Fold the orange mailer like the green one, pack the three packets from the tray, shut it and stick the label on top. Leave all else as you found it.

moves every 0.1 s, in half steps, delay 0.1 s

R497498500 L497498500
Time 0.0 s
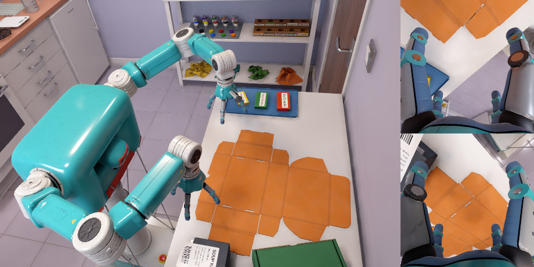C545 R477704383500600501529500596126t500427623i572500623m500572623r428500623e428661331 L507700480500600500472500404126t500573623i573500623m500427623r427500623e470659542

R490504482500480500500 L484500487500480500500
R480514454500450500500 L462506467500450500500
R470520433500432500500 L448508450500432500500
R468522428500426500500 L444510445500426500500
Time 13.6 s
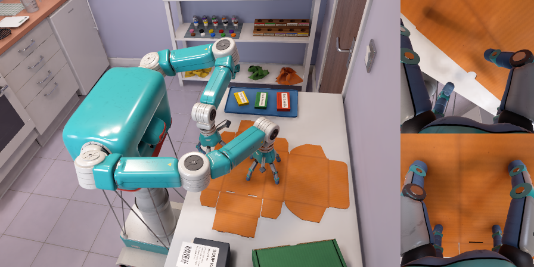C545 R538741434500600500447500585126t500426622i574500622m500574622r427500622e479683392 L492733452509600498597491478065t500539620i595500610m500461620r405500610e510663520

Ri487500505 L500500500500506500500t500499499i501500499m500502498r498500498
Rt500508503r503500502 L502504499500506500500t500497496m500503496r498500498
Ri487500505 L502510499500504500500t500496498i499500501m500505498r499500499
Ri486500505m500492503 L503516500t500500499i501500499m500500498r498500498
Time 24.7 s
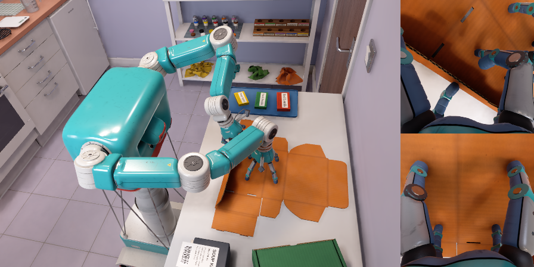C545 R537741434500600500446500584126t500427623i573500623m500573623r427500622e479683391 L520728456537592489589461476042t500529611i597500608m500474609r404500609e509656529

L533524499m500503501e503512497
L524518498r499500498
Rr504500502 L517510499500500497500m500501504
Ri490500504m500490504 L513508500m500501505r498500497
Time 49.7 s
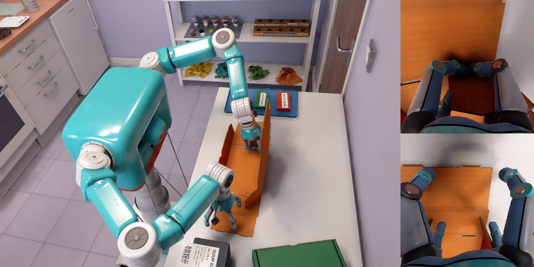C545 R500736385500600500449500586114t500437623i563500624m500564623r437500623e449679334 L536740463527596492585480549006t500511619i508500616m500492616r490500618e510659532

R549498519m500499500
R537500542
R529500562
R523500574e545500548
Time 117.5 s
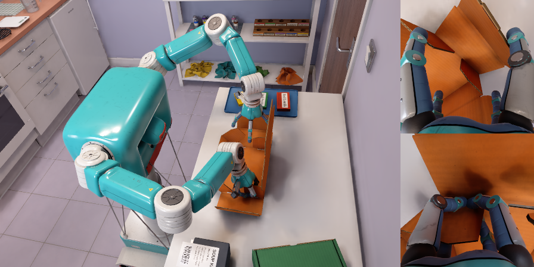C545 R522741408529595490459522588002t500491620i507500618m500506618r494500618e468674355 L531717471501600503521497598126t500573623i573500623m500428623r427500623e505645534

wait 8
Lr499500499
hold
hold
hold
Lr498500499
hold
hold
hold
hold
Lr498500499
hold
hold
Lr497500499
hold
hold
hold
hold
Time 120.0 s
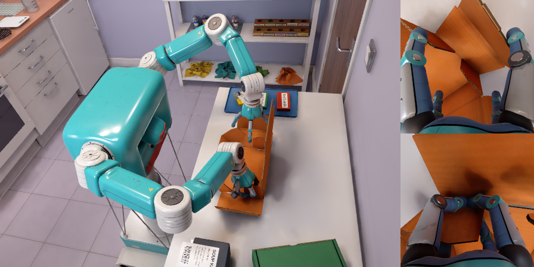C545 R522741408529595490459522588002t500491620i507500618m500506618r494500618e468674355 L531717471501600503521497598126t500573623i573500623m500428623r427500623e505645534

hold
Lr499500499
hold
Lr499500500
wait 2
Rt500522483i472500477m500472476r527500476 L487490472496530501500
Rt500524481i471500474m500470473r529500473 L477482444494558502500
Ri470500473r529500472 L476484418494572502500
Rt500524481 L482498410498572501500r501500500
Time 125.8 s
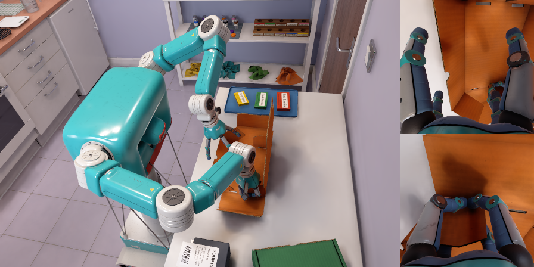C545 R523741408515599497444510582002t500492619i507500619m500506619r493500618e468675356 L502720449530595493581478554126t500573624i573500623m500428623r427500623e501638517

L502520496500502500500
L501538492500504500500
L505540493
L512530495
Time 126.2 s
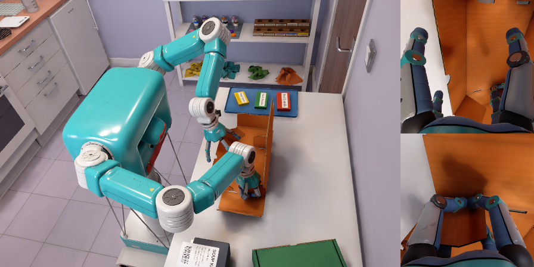C545 R523741408515599497444510582002t500492619i507500619m500506619r493500618e468675356 L502725448530595493582478553126t500573624i573500623m500428623r427500623e502642514

L526514494
L541496489
L545482488
L544478490
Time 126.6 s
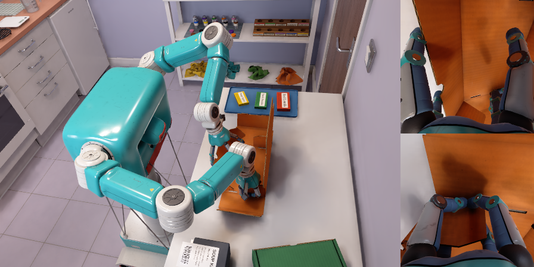C545 R523741408515599497444510582002t500492619i507500619m500506619r493500618e468675356 L508727447530595493582478553126t500573624i574500623m500427623r427500623e503644515

L539482488i499500501
L535488489
L532490492i498500501m500501501
L528492493
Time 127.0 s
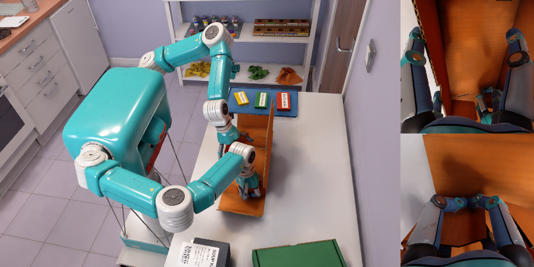C545 R523741408515599497444510582002t500492619i507500618m500506619r493500618e468675356 L515724445530595493582478553126t500573624i574500623m500427623r427500623e504645515

L519494495m500502501
Li497500501
hold
Lm500504501
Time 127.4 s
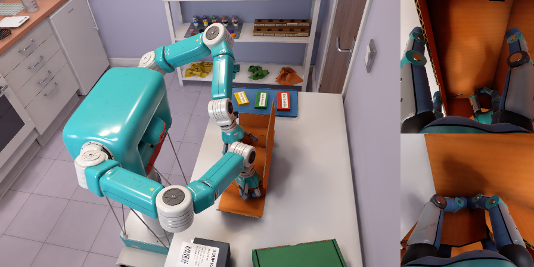C545 R524741408514599498444510582002t500492619i507500618m500507619r493500618e468675356 L518723445530595493582478552126t500573624i574500623m500426623r427500623e504645515

Li497500501
hold
hold
Lm500504501
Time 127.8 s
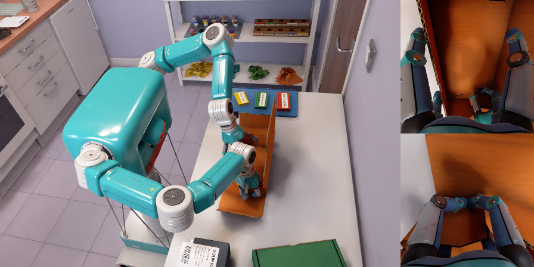C545 R524741408514599498444510582002t500492619i507500618m500507619r493500618e468675356 L518723445530595493582478552126t500573624i572500623m500427623r427500623e504645515

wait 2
Li498500500
R493528498497500500500 Lm500503502
R493528498495502491500 L503498497498500501500i499500500
R492528496493504482500 L504498499498502501500
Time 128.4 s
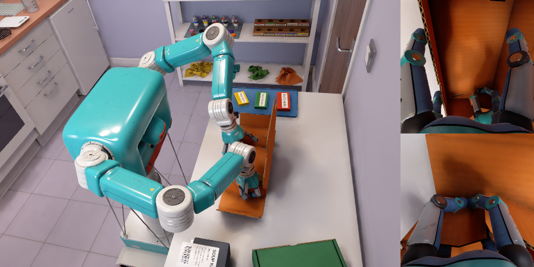C545 R524741408517598496445513583002t500492619i507500618m500507618r493500618e468675356 L518723445530595493582478552126t500573624i572500623m500427623r427500623e504645515

R493526495493504480500
R495526494493504480500 L504498499499502498500
R495524494492504478500 Lm500504501
R495524494493504482500 L497500500i499500501
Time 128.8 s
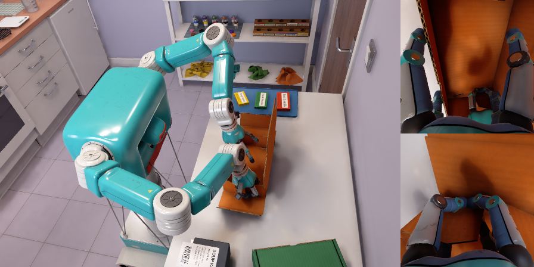C545 R523741408534594492451525583001t500491620i507500618m500506618r493500619e467674353 L518723445530595492584478550126t500572624i572500623m500427623r427500623e504645516

L487500503i500500501m500503501
L475498508501500502500m500503501
L463492512500500503500m500499500e493482504
L466480518501500507500t500497501i495500502m500503501r506500502
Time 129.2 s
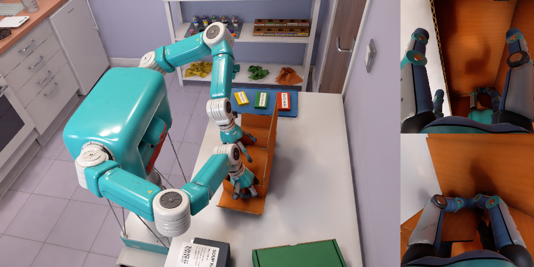C545 R523741408537592490453528584001t500491620i507500618m500506618r493500619e466674353 L515723446530595492584478550126t500572624i572500624m500431624r427500623e503643517

L481462527502500512500t500484504i476500505m500522504r524500505
L497456534502500514500t500496499i496500499m500502499r504500500
L510462536500500513500t500499498m500499497r500500498
L519472539497500513500t500503497i507500496m500493496r494500496
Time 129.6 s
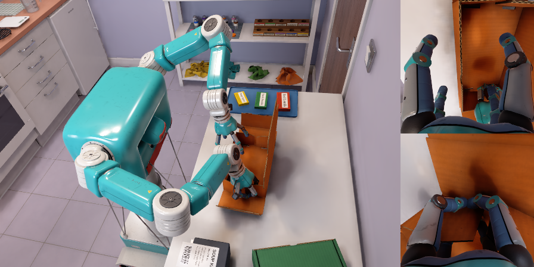C545 R523741408537592490452528583001t500491620i507500618m500506618r493500619e466674353 L511715452522597492585485550110t500564625i560500626m500440626r440500626e503640526

L526478543496500514500t500499499i501500498m500498498r499500498
L529482544496502514500t500496500i497500499m500503499r503500499
L532482541496502511500t500495500i496500500
L528484537496500511500t500495500i496500500m500504500r504500500
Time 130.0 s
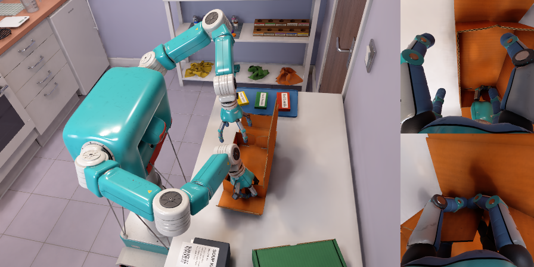C545 R523741408537592490452528583001t500491620i507500618m500506618r493500619e466674353 L516711462513599489586495550112t500564623i563500623m500437623r438500623e503642539

L522488529496500508500t500490501i487500502m500513502r514500502
L514492517t500499500i498500500m500501500r502500500
L507496505500500503500t500492501i486500501m500515501r515500501
L502498499t500503499i504500499m500496499r495500499
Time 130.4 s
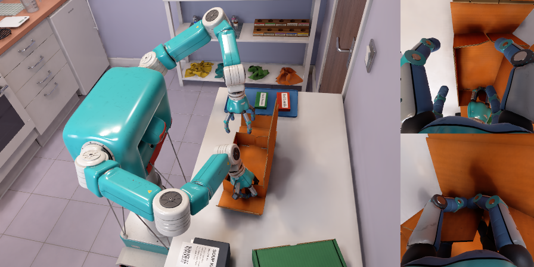C545 R523741408537592490452528583001t500491620i507500618m500506618r493500619e466674353 L520709467508599487587500550099t500557624i556500624m500444624r445500624e503643544

hold
Lm500492499
R496526495 L508498506t500499500i502500499m500498499r498500499
R496530495 L519498520498502501500t500498500
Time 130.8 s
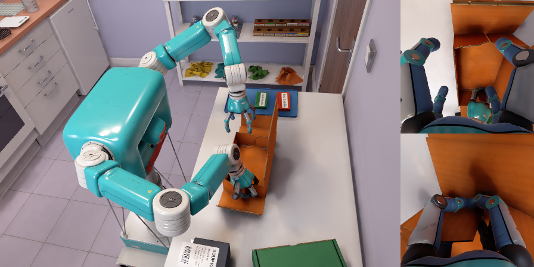C545 R523741408537592490453528583001t500491620i507500618m500506618r493500619e466674353 L520709467507599487587501550102t500559623i557500624m500443624r442500624e503643544

R496532495 L527500529498502504500t500495500i496500500m500504500r504500500
L530500532498500504500t500494500i495500500m500505500r505500500
L531498531498500504500t500485499i482500500m500519500r518500500
L530498532498502504500t500498500i496500500m500504500r504500500
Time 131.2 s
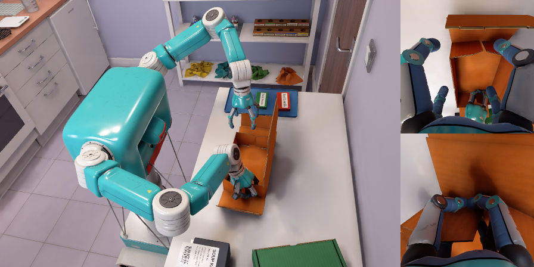C545 R523741408537592491452528583001t500491620i507500618m500506618r493500619e466674353 L526709474505599485587503549093t500553623i554500623m500446623r446500623e503646550

L530498532498502504500t500501500i497500500m500503500r503500500
L530498530498500504500t500503501
L531498531497500505500t500499500i498500500m500502500r502500500
L530500532497502505500t500496500
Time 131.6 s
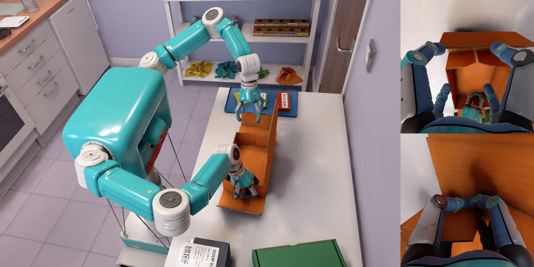C545 R523741408537592491452528583001t500491620i507500618m500506618r493500619e466674353 L532709481501599484587507548085t500551623i548500624m500452623r452500623e502648556

L531498531498502504500t500496500i496500500m500505500r505500500
L530500530498500504500t500496500i496500500
L530500530498500504500t500496500i496500500m500505500r505500500
L531498534498502504500t500496500i495500500m500504500r504500500
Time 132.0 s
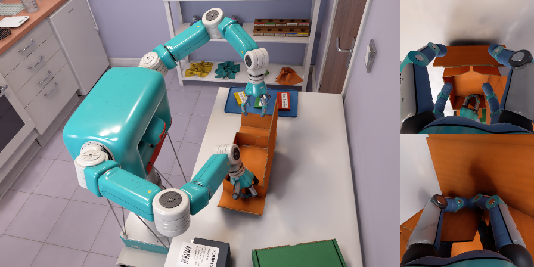C545 R523741408537592491452528583001t500491620i507500618m500506618r493500619e466674353 L538709488498598482587511548076t500546623i545500624m500456623r456500623e502651560

L531498531498502504500t500495500i495500500m500505500r505500500
L531500531498500504500t500495500i495500500m500504500r505500500
L525516524498500504500t500492499i488500498m500512498r512500498e499506506
L512544508497500503500t500483496i475500493m500525493r525500493e504514502
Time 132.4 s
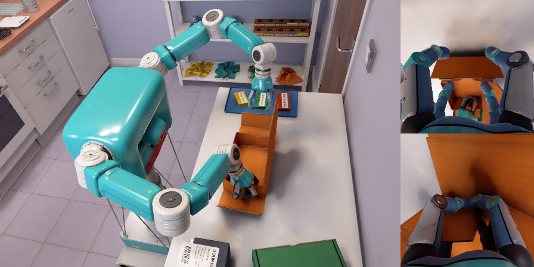C545 R523741408537592491452528583001t500491620i507500618m500506618r493500619e466674353 L544709495495598480587514546066t500540623i539500624m500461623r461500623e502653562

L503564495t500486496i480500494m500521494r520500494e508528501
L502574493496500501500t500497499i495500499m500505499r505500499e511536501
L503574495t500511503i516500504m500484504r484500504
L503572495496500501500t500515503i521500505m500478505r478500505
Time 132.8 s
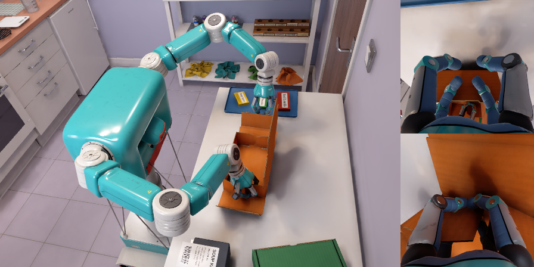C545 R523741408537592490452528583001t500491620i507500618m500506618r493500619e466674353 L545723495493597477587517546036t500528621i522500619m500479619r478500619e504659562

L500556484488500502500t500508502i514500503m500485503r485500503
L498528470476500502500t500507501i511500501m500489501r489500501
L496502461467500504500t500505500i507500500m500493500r494500500
L496486467465500508500t500506500i507500500m500493500r493500500
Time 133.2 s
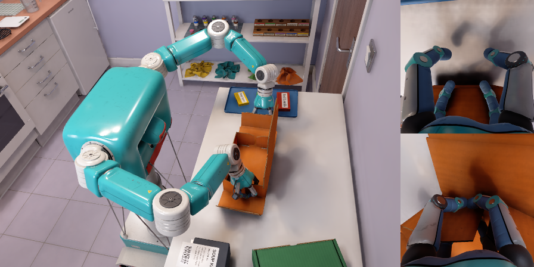C545 R523741408537592490452528583001t500491620i507500618m500506618r493500619e466674353 L545733490492593465587523543068t500541624i540500624m500460623r460500623e504666563

L493478467468500508500i505500500m500494500r493500500
L488472455472500507500t500503500
L487474453480500507500
L492482465490500503500
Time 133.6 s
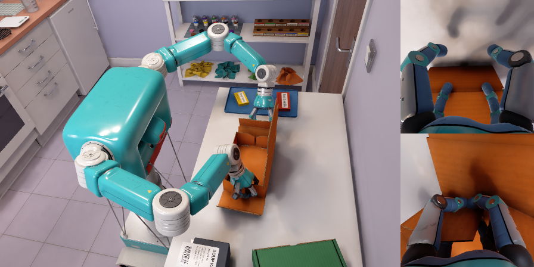C545 R523741408537592491452528583001t500491620i507500618m500506618r493500619e466674353 L542728481487583445585537536079t500546623i546500624m500454623r455500623e504670565

L496490480496500501500
L498494491r497500500
L500498497
hold
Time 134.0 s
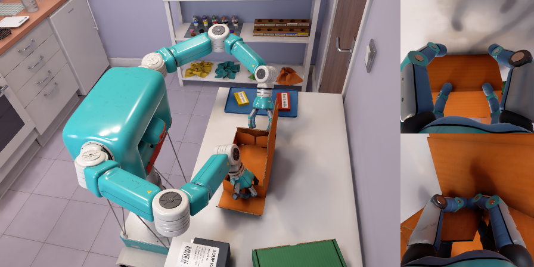C545 R523741408537592491452528584001t500491620i507500618m500506618r493500619e466674353 L541726478486581443585539535079t500547623i546500624m500454623r453500623e505670564

hold
L496490483
L490480466
L488476461
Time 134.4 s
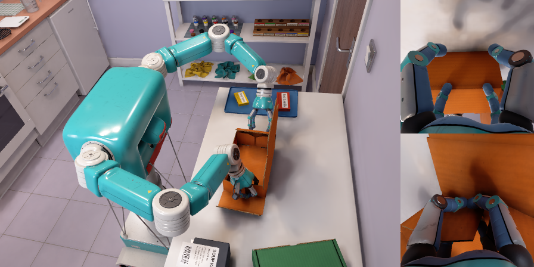C545 R523741408537592491453528584001t500491620i507500618m500506618r493500619e466674353 L540724474487581443585539535079t500547623i546500624m500454623r453500623e505669562

L488480461
L486488452503500497500m500495500r500500499
L485500445505500496500m500490501r501500500
L487516451508498494500m500489501r502500500
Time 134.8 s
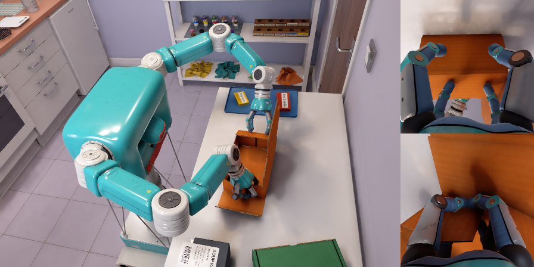C545 R523741407537592490453528584001t500491620i507500618m500506618r493500619e466674353 L537721466487582444586537535078t500547623i546500624m500456623r452500623e507666557

L492524465509496492500t500498500i499500500m500497501r503500501
L495524475516498492500t500494500i492500499m500510500r508500500
L497522484526500491500t500486498i480500496m500524496r519500497
L501518489532498492500t500485497i477500495m500527495r521500496
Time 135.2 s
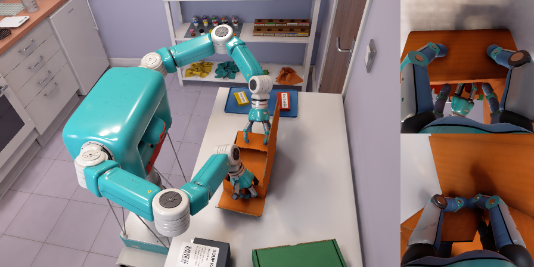C545 R523741407537592490453528584001t500491620i507500618m500506618r493500619e466674353 L536726461493589455587527540071t500542623i544500623m500458623r460500623e509663548

L501516489534498490500t500494499i487500499m500514498r509500499
L503514487529498488500t500502500i496500500m500499501r494500501
L504516489525500489500r491500502
L505518493520500493500t500501500i495500500m500497501r495500501
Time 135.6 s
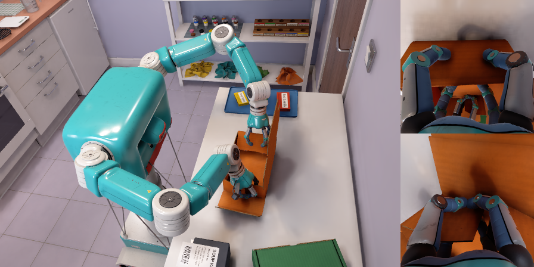C545 R523741407537592490453528584001t500491620i507500618m500506618r493500619e466674353 L536729460500597474588512545056t500539622i539500622m500469621r467500622e510659539

L505516496519498495500t500498500m500503500r501500500e498486460
L506516498519498495500t500489499i486500498m500514497r511500498e498490460
L507514499519500495500t500489498i484500497m500513497r512500497
L508512501515500496500t500488498i482500496m500514497r512500497
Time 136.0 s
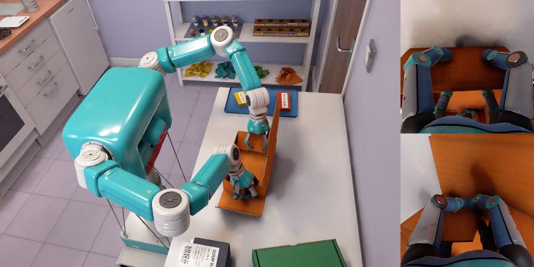C545 R523741407537592490453528584001t500491620i507500618m500506618r493500619e466674353 L537732460504599490588501547048t500534622i534500622m500473621r471500621e509656529

L507508499510500497500t500488498i482500496m500512497r511500497
L509508498509500498500t500489498i482500495m500511497r510500497
L509508498506500498500t500489497i481500494m500512496r510500497
L510510499506500498500t500489497i482500494m500513496r509500497
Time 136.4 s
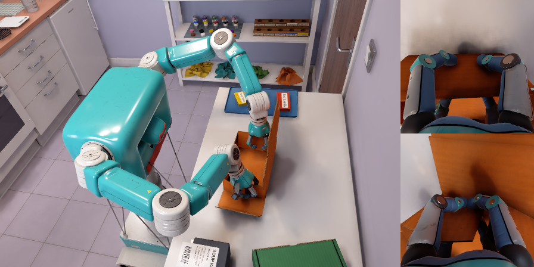C545 R523741407537592490453528584001t500491620i507500618m500506618r493500619e466674353 L538733461507600498588495547034t500527621i527500621m500479620r480500619e509656525

L510510499504500499500i482500494m500513496r510500497
L510510499504500499500t500490497i482500493m500513495r510500496
L508510501i482500493m500513494r510500495
L508508501t500491497r510500495
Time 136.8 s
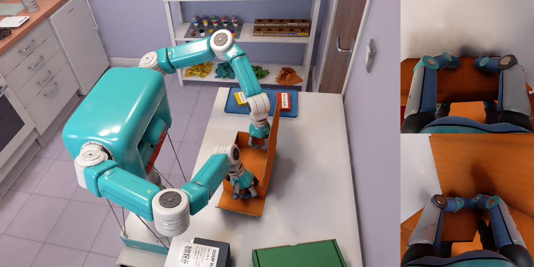C545 R523741407537592490453528584001t500491620i507500618m500506618r493500619e466674353 L539734462508600501588492547025t500522620i522500620m500483620r483500618e509656524

L507508502498500501500t500491496i482500492m500513493r511500494
L507508502497500503500i482500491m500514492r512500493
Lt500491496i482500491m500515492r513500493
L507506502i482500491m500515492r514500492
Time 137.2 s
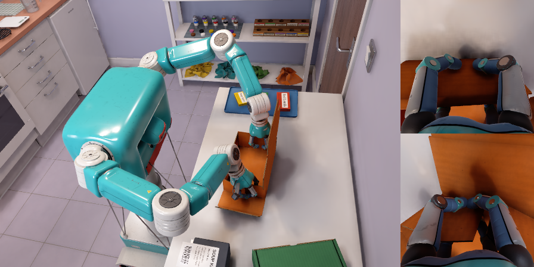C545 R523741407537592490453528584001t500491620i507500618m500506618r493500619e466674353 L540735462508600500588494547021t500519619i519500619m500485619r485500618e509657525

L505506503498500501500i481500491m500515492r514500492
Lt500492497i481500490m500516491r515500491
L505504503497500503500t500492496i481500489m500516490r516500490
Lt500492496i480500489m500517489r517500489
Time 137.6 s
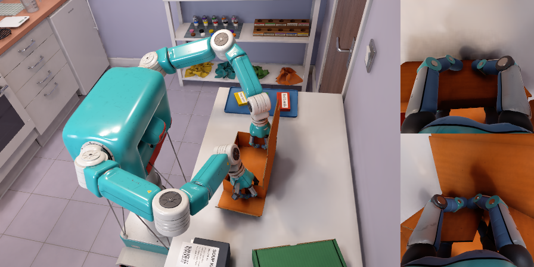C545 R523741407537592490453528584001t500491620i507500618m500506618r493500619e466674353 L540735462507600498588495547018t500517618i518500619m500486618r486500617e510657526

Lt500490494i479500487m500519487r515500490
Li478500487r516500490
Lt500489494i478500486m500520486r517500489
Li477500485m500521485r518500488
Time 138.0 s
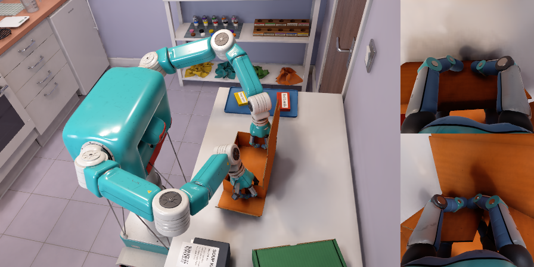C545 R523741407537592490453528584001t500491620i507500618m500506618r493500619e466674353 L540735463507600498588495547015t500516617i516500618m500487618r487500617e510657526

Lt500489494
Lt500489493i476500484m500521484r519500487
Lt500489493i476500483m500521484
Lt500488493i475500482m500522483r519500486
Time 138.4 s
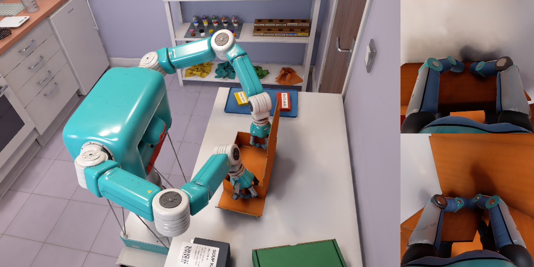C545 R523741407537592490453528584001t500491620i507500618m500506618r493500619e466674353 L540735463506600498588495547011t500514617i515500618m500489617r489500616e510657526

Lm500522482r520500485
Rt500522483i472500476m500472475r528500475 L500498497t500487492i474500480m500523481
Rt500511494i486500491m500486491r514500491
Rt500499500i500500501m500500501r500500501
Rt500498500i501500500m500501500r498500500
Rt500497499i503500500m500503500r497500500
Rt500497500i504500501m500504501r496500500
Rt500493501i509500503m500509503r492500501
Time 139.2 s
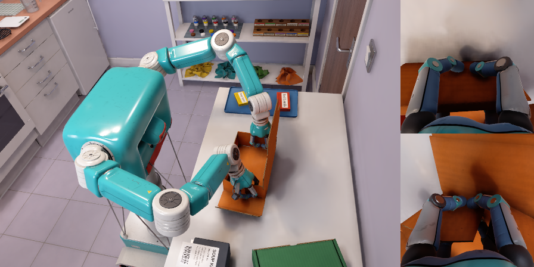C545 R523741407538592490453528584006t500489620i508500617m500508617r491500619e466674353 L540735463506600498588495547011t500514617i515500618m500489617r489500616e510657526

Rt500490503i514500506m500514506r491500503
Rt500489503i517500507m500518507r491500503
Rt500495502i520500508m500521508
Ri523500509m500524509r496500502
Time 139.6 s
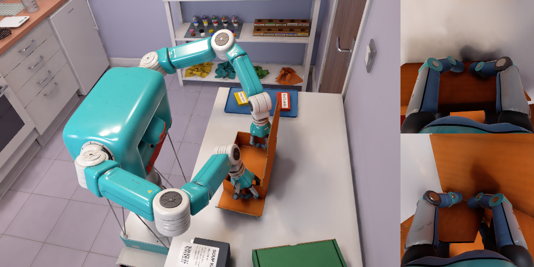C545 R524741407538592490453528584018t500478623i510500617m500509617r482500622e466674353 L540735463506600498588495547011t500514617i515500618m500489617r489500616e510657526

Ri526500509m500526509r497500501
R493532495i529500509m500530509r497500501
R492512496501504502500t500499500i532500509m500532509 Lr520500484
R490484498504512507500i535500509m500535509e501482504
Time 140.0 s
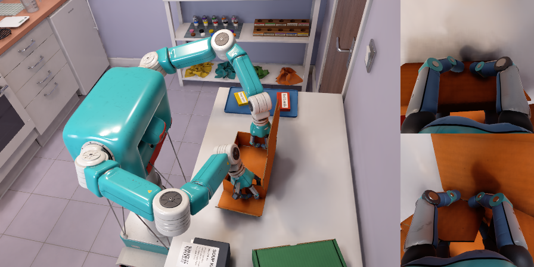C545 R524740408538592490453529584021t500478623i512500618m500512618r478500623e466674353 L540735463506600498588495547011t500514617i515500618m500489617r489500616e510657526

R484456500503512513500i535500507m500534507r499500500e501468504 Li474500481
R481434505504510515500i528500504m500526504e497464503
R481418511507506518500i500500499m500494499e497458505 L495500504502498499500t500488492m500522482r520500485
R480414517508502519500t500502500i490500498m500489498r502500500e499456511 L492498506502496499500t500491494i478500485m500519485r516500488
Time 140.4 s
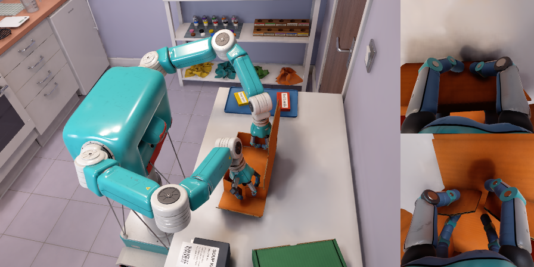C545 R521730408528596491458521588056t500477623i547500627m500546627r477500623e466666354 L540735462506600498588496547011t500514617i515500618m500489617r489500616e510657526

R480434545507496515500t500503500i504500496m500505496 L489498512500494500500t500496498i484500491m500513491r510500494
R486464577508492506500t500504500i501500497m500504497r504500500 L486498514500494500500
R490484597510492502500t500504500i494500498m500496498r504500500 L484498516500494500500
R492490603511492501500t500505500i488500499m500487499r505500500 L483498514500494500500
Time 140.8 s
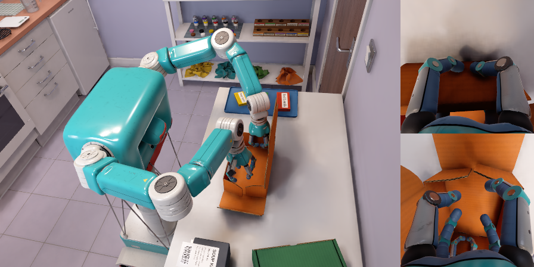C545 R518718420520598497453512588050t500480623i543500624m500543624r480500623e470662362 L538735464507600498586495550012t500515617i515500618m500489617r489500616e509656528

R491492601510490499500t500505500i488500500r505500500 L483498514500492500500
R491492599509492495500t500505500i488500500m500488500r505500500 L485498513500492500500
R490492591508496494500t500505500i488500500m500488500r505500500 L489498509
R491496586506498492500t500505500i487500500m500488500r505500500e515494555 L494498505
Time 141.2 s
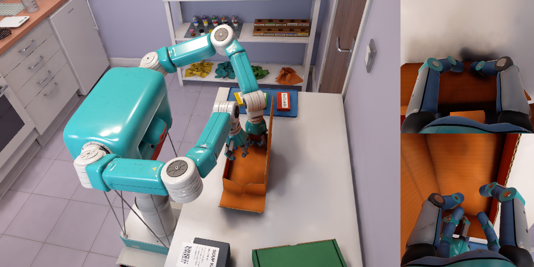C545 R516717442521598506448506585030t500486623i529500623m500529623r485500623e475663375 L535735467507600499584495555012t500515617i515500618m500489617r489500616e509654531

R492498575505498491500i487500500m500487500r504500500
R493498560504498492500i487500500m500487500
R495498538503500495500t500506497i493500496m500492496r509500496
Rt500500499i500500499m500500499r501500500
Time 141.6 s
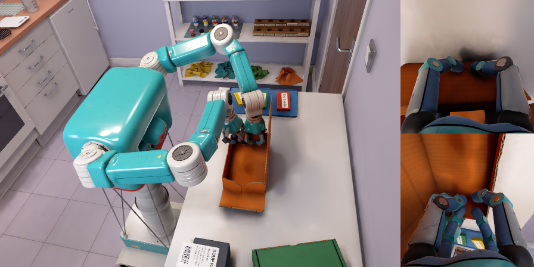C545 R515717457526596509448506585012t500490623i515500624m500515624r489500623e477662384 L535735468507600499584495555012t500515617i515500618m500489617r489500616e509654531

Rt500499500i497500500m500497500
Ri497500502r498500501
hold
hold
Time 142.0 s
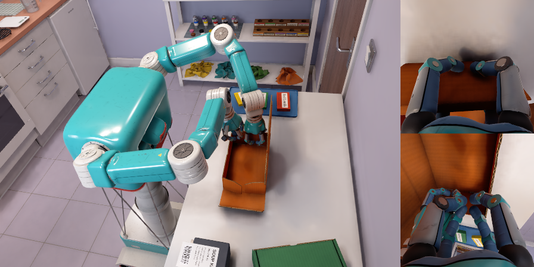C545 R515717457527596510448506585009t500490623i512500623m500512623r490500623e477662384 L535735468507600499584495555012t500515617i515500618m500489617r489500616e509654531

R497498500
R494496499 L496496501
hold
hold
